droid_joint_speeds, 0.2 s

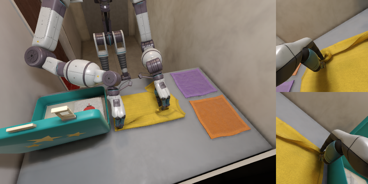R joints 58 32 -66 99 5 -74 67, 747 -94 33, 18 -12 -98, 98 -7 19, 6, tips 21 38 153, 24 76 155, 9 54 86. L joints 24 12 -14 107 -8 -64 27, 713 180 33, 25 4 -97, -96 -13 -25, 3, tips 21 -41 153, 24 -74 155, 9 -54 86. Torso joints 524. Base. Camera 1086 -107 690, -61 21 -76, 31 95 2

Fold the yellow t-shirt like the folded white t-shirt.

[0.03, 0.00, 0.05, -0.01, 0.24, -0.06, -0.11, 0.83, 0.000, 0.000, 0.000, 0.000, 0.011, 0.003, 0.000, -0.002, 0.007, 0.09, 0.00, 0.01, -0.02, 0.15, -0.28, -0.08, 0.81, 0.002, 0.010, -0.001, -0.001, -0.014, -0.002, 0.000, 0.002, 0.014, 0.000, 0.000, 0.000, 0.00]
